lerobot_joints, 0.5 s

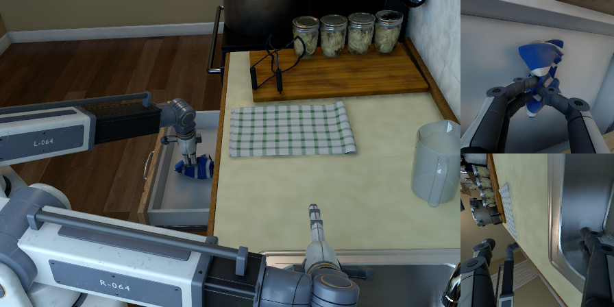R joints 55 84 53 57 -96 80, 465 -411 983, 60 60 -53, -37 -37 -85, 126, tips 0 -76 145, 12 73 147, -12 74 146. L joints 3 70 188 -14 -57 -132, 673 257 714, 22 22 -95, 67 68 31, 0, tips 0 6 143, 12 -7 145, -12 -7 145. Torso joints 649. Camera -27 -782 1693, 50 61 -61, 73 -67 -7
{"right_j1.pos": 55.4, "right_j2.pos": 84.4, "right_j3.pos": 52.9, "right_j4.pos": 57.2, "right_j5.pos": -95.9, "right_j6.pos": 79.9, "right_grip.pos": 100, "right_thumb_x.pos": 0.0, "right_thumb_y.pos": -75.6, "right_thumb_z.pos": 144.9, "right_index_x.pos": 11.5, "right_index_y.pos": 73.4, "right_index_z.pos": 146.5, "right_middle_x.pos": -11.5, "right_middle_y.pos": 73.7, "right_middle_z.pos": 146.5, "left_j1.pos": 3.4, "left_j2.pos": 69.6, "left_j3.pos": 187.9, "left_j4.pos": -14.1, "left_j5.pos": -56.7, "left_j6.pos": -131.7, "left_grip.pos": 0, "left_thumb_x.pos": 0.0, "left_thumb_y.pos": 6.0, "left_thumb_z.pos": 143.0, "left_index_x.pos": 11.5, "left_index_y.pos": -6.7, "left_index_z.pos": 145.2, "left_middle_x.pos": -11.5, "left_middle_y.pos": -6.6, "left_middle_z.pos": 145.5, "t1.pos": 649.3}

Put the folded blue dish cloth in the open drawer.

{"right_j1.pos": 55.4, "right_j2.pos": 84.4, "right_j3.pos": 52.9, "right_j4.pos": 57.2, "right_j5.pos": -95.9, "right_j6.pos": 79.9, "right_grip.pos": 100, "right_thumb_x.pos": 0.0, "right_thumb_y.pos": -75.0, "right_thumb_z.pos": 145.8, "right_index_x.pos": 11.5, "right_index_y.pos": 73.5, "right_index_z.pos": 147.2, "right_middle_x.pos": -11.5, "right_middle_y.pos": 74.1, "right_middle_z.pos": 146.3, "left_j1.pos": -1.9, "left_j2.pos": 62.9, "left_j3.pos": 163.1, "left_j4.pos": -20.1, "left_j5.pos": -50.0, "left_j6.pos": -121.7, "left_grip.pos": 0, "left_thumb_x.pos": 0.0, "left_thumb_y.pos": -3.0, "left_thumb_z.pos": 138.7, "left_index_x.pos": 11.5, "left_index_y.pos": 1.9, "left_index_z.pos": 141.3, "left_middle_x.pos": -11.5, "left_middle_y.pos": 1.4, "left_middle_z.pos": 142.1, "t1.pos": 649.3}
